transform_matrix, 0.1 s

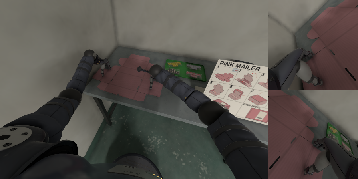R 660 36 17, -5 0 -100, 100 -7 -5, 93, tips 15 -6 124, 21 100 125, 4 104 125, -12 101 122, -28 99 105. L 688 432 17, -5 1 -100, -100 7 5, 92, tips 15 6 124, 20 -99 126, 4 -103 125, -12 -101 122, -28 -100 105. Base. Head 16 51. Camera 124 21 584, 60 18 -78, 28 -96 0
right matrix: 0.074 0.996 -0.049 0.660 0.997 -0.074 0.003 0.036 0.000 -0.049 -0.999 0.017; gripper: 0.093; thumb: 0.015 -0.006 0.124; index: 0.021 0.100 0.125; middle: 0.004 0.104 0.125; ring: -0.012 0.101 0.122; little: -0.028 0.099 0.105
left matrix: -0.073 -0.996 -0.054 0.688 -0.997 0.073 0.012 0.432 -0.008 0.054 -0.998 0.017; gripper: 0.092; thumb: 0.015 0.006 0.124; index: 0.020 -0.099 0.126; middle: 0.004 -0.103 0.125; ring: -0.012 -0.101 0.122; little: -0.028 -0.100 0.105
base: 0.000 0.000 0.000
head: 0.287 0.889

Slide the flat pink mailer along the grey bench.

right matrix: 0.076 0.995 -0.062 0.658 0.997 -0.076 0.004 0.036 -0.001 -0.063 -0.998 0.015; gripper: 0.090; thumb: 0.015 -0.007 0.124; middle: 0.004 0.096 0.126; little: -0.028 0.101 0.105
left matrix: -0.074 -0.995 -0.064 0.687 -0.997 0.073 0.011 0.432 -0.006 0.064 -0.998 0.016; gripper: 0.090; index: 0.021 -0.104 0.124; middle: 0.005 -0.098 0.126; little: -0.028 -0.101 0.105
base: -0.041 0.000 0.001
